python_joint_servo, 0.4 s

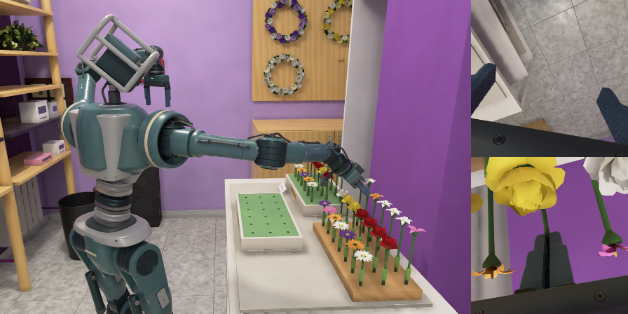R joints 82 79 -93 71 52 -52 63, 499 -715 194, 41 -58 -71, 81 59 -1, 3. L joints 139 39 -103 100 130 -102 61, 374 164 464, 0 0 -100, 0 100 0, 110. Torso joints 493. Base. Camera -700 -972 639, 80 54 -26, 56 -83 0
right.servo_j([1.432, 1.387, -1.622, 1.235, 0.913, -0.906, 1.092])
right.gripper.move(0.003)
left.servo_j([2.432, 0.684, -1.801, 1.743, 2.276, -1.784, 1.059])
left.gripper.move(0.110)
torso.move(0.493)
base.move(0.000, 0.000, 0.000)

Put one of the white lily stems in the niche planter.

right.servo_j([1.571, 1.400, -1.490, 1.321, 0.921, -1.162, 0.973])
right.gripper.move(0.000)
